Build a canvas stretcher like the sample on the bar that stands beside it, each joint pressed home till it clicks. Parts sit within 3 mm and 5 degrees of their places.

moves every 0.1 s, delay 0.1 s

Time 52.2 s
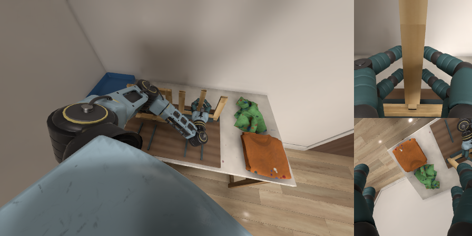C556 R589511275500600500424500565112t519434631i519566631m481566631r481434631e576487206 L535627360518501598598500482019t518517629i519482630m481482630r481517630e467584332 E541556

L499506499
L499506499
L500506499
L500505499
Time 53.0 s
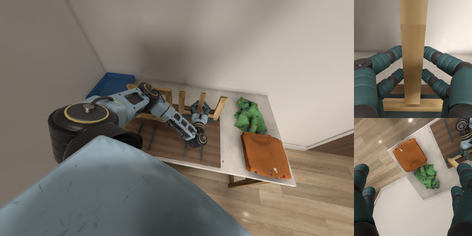C556 R589511275500600500424500565112t519434631i519566631m481566631r481434631e576487206 L535632360518501598598500482019t518517629i519482630m481482630r481517630e468586331 E541556

L499506500
L499506500
L500507499
L500508499
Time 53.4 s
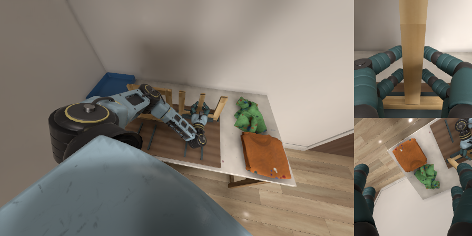C556 R589511275500600500424500565112t519434631i519566631m481566631r481434631e576487206 L535633361518500598598500482019t518517629i519482630m481482630r481517630e469587331 E541556

hold
Lt500471483m500544468
hold
hold
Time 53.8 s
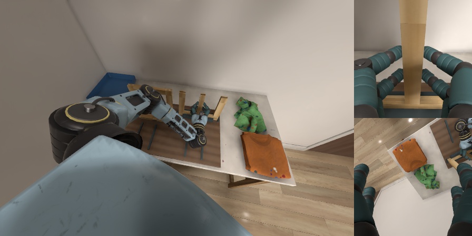C556 R590511275500600500424500565112t519434631i519566631m481566631r481434631e576487207 L535634361517500598598500483019t519517629i519482630m481482630r481517630e470588331 E541556

L499504500t500477489i500536478m500536478r500465479
L499501500500500500500t500492497i500514495m500514495r500487495
L499500500t500501500i500499500m500499500r500501500
L499500499t500503500i500497500m500497500r500503500
L499499495t500505500i500495500m500495500r500505500
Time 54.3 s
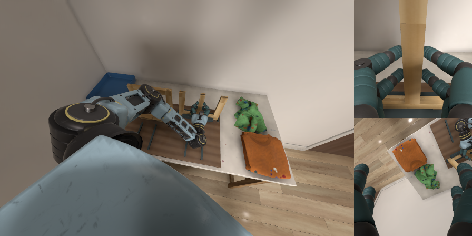C556 R590511275500600500424500565112t519434631i519566631m481566631r481434631e576487207 L535633361517500598598500483023t519519629i519480631m481480631r481519630e469587331 E541556

L497499490t500514501i500487500m500487500r500514501
L494499482497500498500i500487500m500487500
L490500476492499496500t500508501i500491500m500491500
L482503475483496492500r500504500
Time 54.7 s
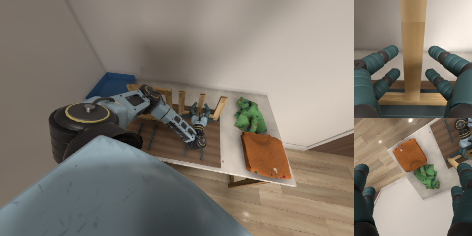C556 R589511275500600500424500565112t519434631i519566631m481566631r481434631e576487206 L534633356517501598598499483046t519532630i519469631m481469631r481531631e468588330 E541556

L474505478474493488500
L463508486469490485500
L455509492466488484500t500501500
L447510498466484484500
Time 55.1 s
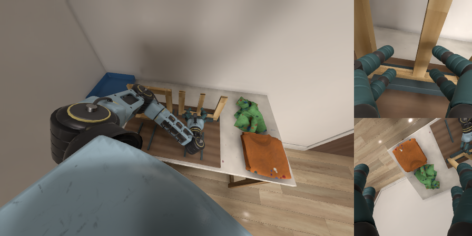C556 R589511275500600500424500565112t519434631i519566631m481566631r481434631e576487206 L524636350512529595598481494049t519532631i519467631m481467631r481533631e455586332 E541556

L442509501466481485500
L438508503468478486500
L435506505470476486500
L434504506471473486500
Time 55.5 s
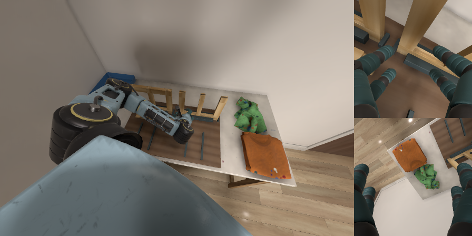C556 R590511275500600500424500565112t519434631i519566631m481566631r481434631e576487206 L504640350501563578591467525050t519533631i519467631m481467631r481533631e434577332 E541556

L433501507473471487500
L434499507474469487500
L435497507475468486500
L437497507476468485500
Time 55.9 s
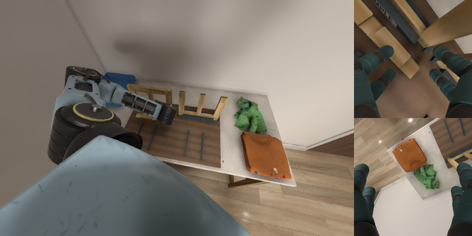C556 R590511275500600500424500565112t519434631i519566631m481566631r481434631e576487206 L481642351491585552570469564050t519533631i519467631m481467631r481533631e415560325 E541556

L439498508476468485500
L443502508477470485500
L449506509478472486500
L460509508483478488500
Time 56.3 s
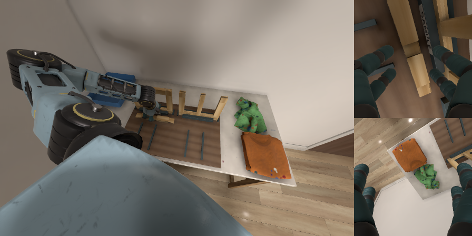C556 R590511275500600500424500565112t519434631i519566631m481566631r481434631e576487206 L461643354494597522537482591050t519533631i519467631m481467631r481533631e405545316 E541556

L472509506488485491500
L485506503493492495500
L494503500
L498500498499499500500
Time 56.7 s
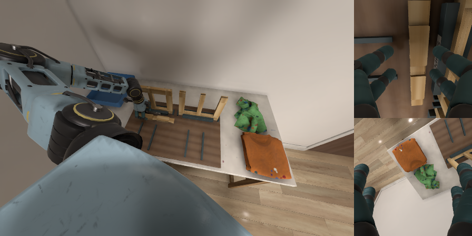C556 R590511275500600500424500565112t519434631i519566631m481566631r481434631e577487206 L451646356501600508519492598050t519533631i519467631m481467631r481533631e404543314 E541556

hold
hold
hold
L500500499
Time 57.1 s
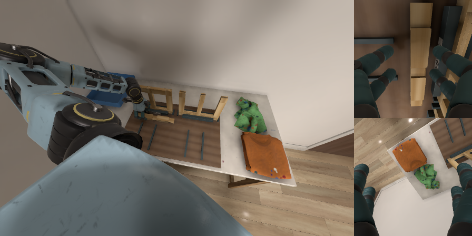C556 R590511275500600500424500565112t519434631i519566631m481566631r481434631e576487206 L451646355501600507518493598050t519533631i519467631m481467631r481533631e404543314 E541556

L501504501
L502511504
L502519506499500500500
L502526507
L501526505
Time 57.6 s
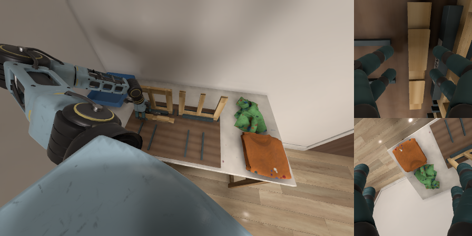C556 R590511275500600500424500565112t519434631i519566631m481566631r481434631e576487206 L452650357501600506518494598050t519533631i519467631m481467631r481533631e406547317 E541556

L501522503
L501514500
hold
Lt500501501
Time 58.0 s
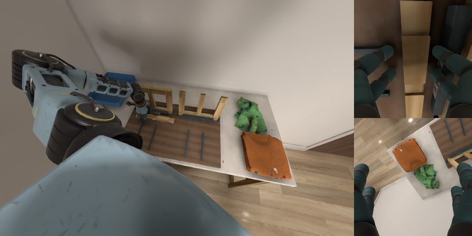C556 R590511275500600500424500565112t519434631i519566631m481566631r481434631e576487206 L452658358501600506518494598049t519532630i519467631m481467631r481532631e408550319 E541556

L500500500
hold
Lr500502501
Lt500489500i500512500m500511500r500489500
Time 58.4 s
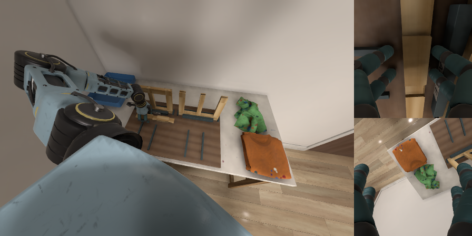C556 R590511275500600500424500565112t519434631i519566631m481566631r481434631e576487206 L452658358501600506518494598049t519532631i519467631m481467631r481532631e408550319 E541556

L500501500t500488500r500488500
Lt500492500i500512500m500511500
Lt500502500i500505500m500504500r500495500
Lt500493498i500509498m500508498r500491498
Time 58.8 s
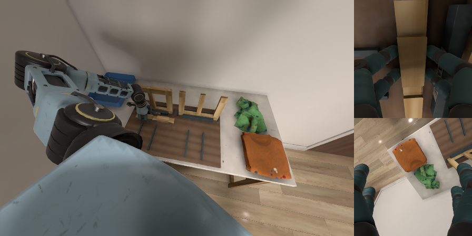C556 R590511275500600500424500565112t519434631i519566631m481566631r481434631e576487206 L452658359501600506518494598031t519523632i519475631m481476631r481523631e408551319 E541556

Lt500479492i500528488m500527489r500471488
L500498499t500468484i500543474m500543475r500456473
L500494499t500467482i500547468m500546469r500454468
L502486497501499499500t500469484i500546470m500545471r500456471
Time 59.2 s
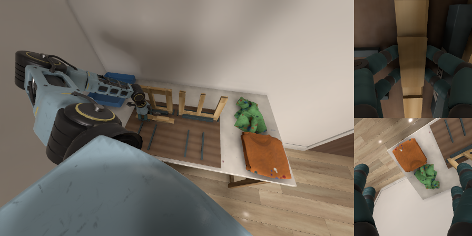C556 R590511275500600500424500565112t519434631i519566631m481566631r481434631e576487206 L452658359501600506518494598027t519520630i519477631m481477631r481521631e408550319 E541556

L505476495501498496500t500471485i500545471r500457472
L514467490502495490500i500544472m500544471e486482483
L525462484504492482500m500544472r500458473
L537461479504488474500
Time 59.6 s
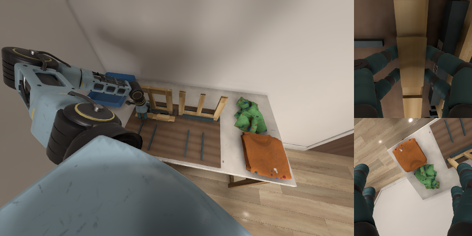C556 R590511275500600500424500565112t519434631i519566631m481566631r481434631e576487206 L455650357507599508514491599027t519520630i519477631m481477631r481521630e404545314 E541556

L545463476503485468500i500545471
L551465477501483465500
L554467478498482463500
L554470480495481463500
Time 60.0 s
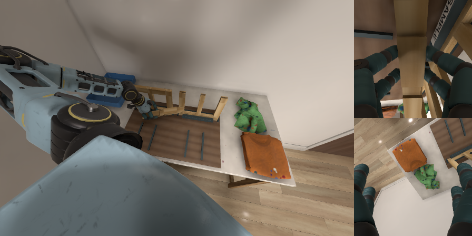C556 R590512275500600500424500565112t519434631i519566631m481566631r481434631e577487206 L471638350540590516492486599027t519520630i519477631m481477631r481521630e400539306 E541556

L553472482493481464500
L552474485491481464500
L552475486490481465500
L550476487489480465500
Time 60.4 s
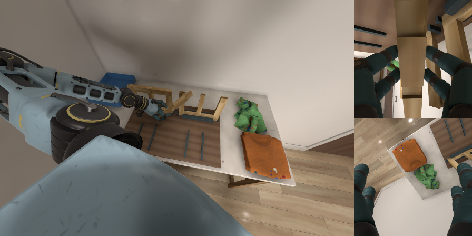C556 R590512275500600500424500565112t519434631i519566631m481566631r481434631e576487206 L489628345570568522467503594027t519520630i519477631m481477631r481521630e399541306 E541556

L549477488487480466500
L547479490486479467500
L545480492485479468500
L543481494485478469500
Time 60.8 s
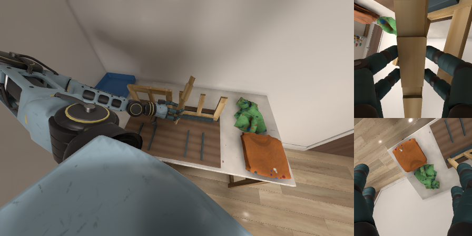C556 R590512275500600500424500565112t519434631i519566631m481566631r481434631e576487206 L506619342585541533452533582027t519520630i519477631m481477631r481521630e403548314 E541556

L541481495484478469500
L540482497484477470500
L539483499484477471500
L538484501484476472500
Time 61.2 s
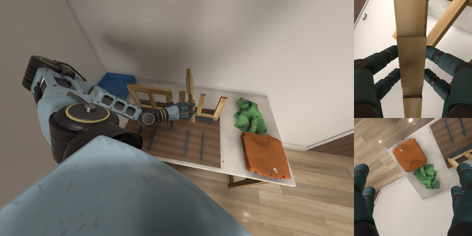C556 R590512275500600500424500565112t519434631i519566631m481566631r481434631e576487206 L521612341585517551452564559027t519520630i519477631m481477631r481521630e415560325 E541556

L537484502483475472500e552546524
L536485504483474473500
L535486506483473474500
L533487510483472475500
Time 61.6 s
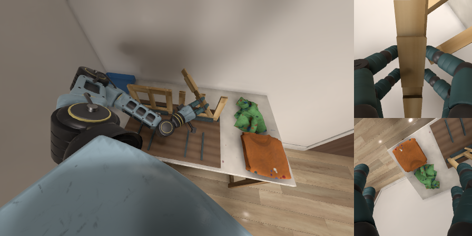C556 R590511275500600500424500565112t519434631i519566631m481566631r481434631e576487206 L533606344570504572464588531027t519520630i519477631m481477631r481521630e433575332 E541556

L532488514484471476500t499472486m500544471
L530492518485470478500
L527497522487470480500e559538484
L521502522489473483500e548537477
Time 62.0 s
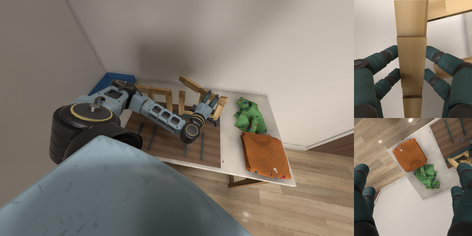C556 R590511275500600500424500565112t519434631i519566631m481566631r481434631e576487206 L543602350542503591484599505027t518520630i519477631m481477631r481521630e454587331 E541556

L513506519492478488500e534533475
L507506513495486493500e521523481
L502504507498493497500
L500502502
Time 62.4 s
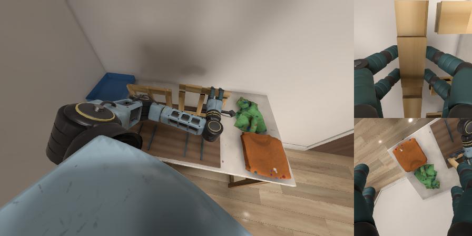C556 R589511275500600500424500565112t519434631i519566631m481566631r481434631e576487206 L547604357520507598498600494027t518520630i519477631m481477631r481521630e463596324 E541556

hold
hold
hold
hold
L500502500502499500500i500545470e501504496
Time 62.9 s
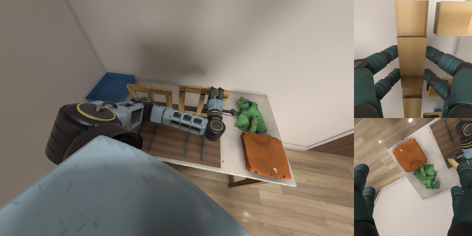C556 R589511275500600500424500565112t519434631i519566631m481566631r481434631e576487206 L547604357519507598499600493027t518520630i519477631m481477631r481521630e463596324 E541556

L500503500503499500500e502507493
L500505500504498500500e502508491
L499505500e501507493
L499506500502499501500
